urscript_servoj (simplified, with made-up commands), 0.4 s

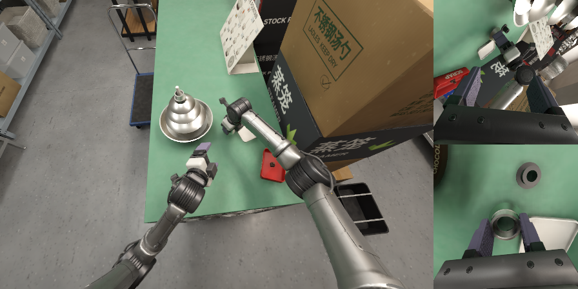R joints 55 8 -61 58 49 -77 -3, 635 -34 43, 14 14 -98, 71 -71 0, 44. L joints 3 6 -36 133 -15 -74 -44, 430 44 182, 85 -24 -48, 53 31 79, 76. Torso joints 468. Base. Camera 221 4 716, 43 3 -90, 6 -100 0
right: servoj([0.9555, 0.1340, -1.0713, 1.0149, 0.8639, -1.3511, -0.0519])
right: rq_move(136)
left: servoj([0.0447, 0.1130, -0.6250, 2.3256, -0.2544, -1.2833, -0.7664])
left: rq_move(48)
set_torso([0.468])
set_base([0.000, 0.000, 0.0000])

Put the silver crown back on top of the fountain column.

right: servoj([0.9266, 0.2424, -0.9879, 1.2392, 1.0098, -1.3683, -0.0606])
right: rq_move(163)
left: servoj([0.0440, 0.1126, -0.6257, 2.3272, -0.2552, -1.2849, -0.7665])
set_base([0.000, 0.000, 0.0002])
